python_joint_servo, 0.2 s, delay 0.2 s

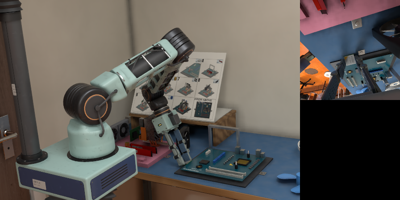R joints 22 69 51 96 100 -76 -25, 520 -6 15, -4 -44 -90, 100 -2 -4, 36. Torso joints 390. Base. Camera -940 -894 726, 79 55 -27, 55 -83 -8
arm.servo_j([0.388, 1.209, 0.885, 1.679, 1.748, -1.318, -0.440])
arm.gripper.move(0.036)
torso.move(0.390)
base.move(0.000, 0.000, 0.000)

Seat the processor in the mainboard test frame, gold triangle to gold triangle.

arm.servo_j([0.387, 1.206, 0.886, 1.683, 1.750, -1.319, -0.438])
arm.gripper.move(0.033)
